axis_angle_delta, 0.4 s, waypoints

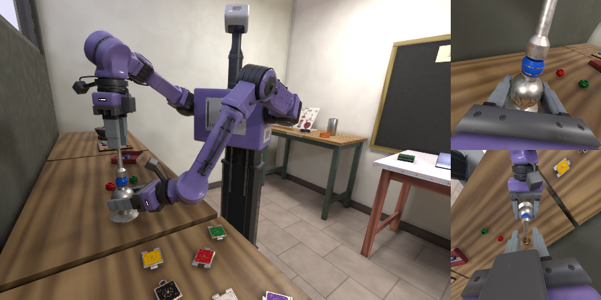R 585 -72 214, 0 0 -100, 88 47 0, 28. L 587 -77 54, 30 -92 -26, -95 -31 0, 59. Base. Camera 913 399 343, -86 -43 -26, -46 89 4

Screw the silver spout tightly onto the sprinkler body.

right position: 0.0 0.0 0.0; rotation: 0.00 0.00 1.00 60.0
left position: -0.1 0.0 0.0; rotation: -0.70 -0.71 0.07 0.1; gripper: 4.9
base: 0.0 0.0 0.0
